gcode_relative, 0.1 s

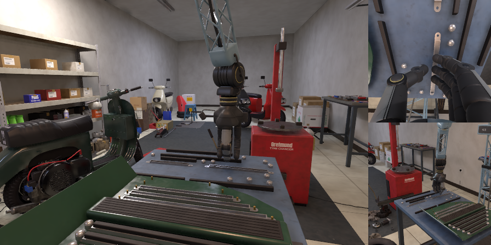R 476 -266 884, 0 0 -100, -17 -99 0, 7, tips 0 -15 176, 30 15 178, 0 15 178, -30 15 178. Camera 524 501 1142, 14 -97 -18, -99 -13 -2

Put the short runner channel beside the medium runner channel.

G91 G1 X-2.9 Y-4.1 Z-4.0 A-0.1 B-0.1 C-0.2 S6.9
